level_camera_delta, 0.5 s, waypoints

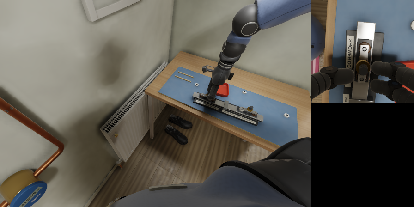R 298 524 479, 0 100 0, 44 0 90, 24, tips 0 -24 158, 15 23 160, -15 23 160. Base. Camera 606, 1 78 62, 100 -1 0

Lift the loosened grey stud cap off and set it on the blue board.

R500499500500500500491t500504501i500496501m500495501 B500500500
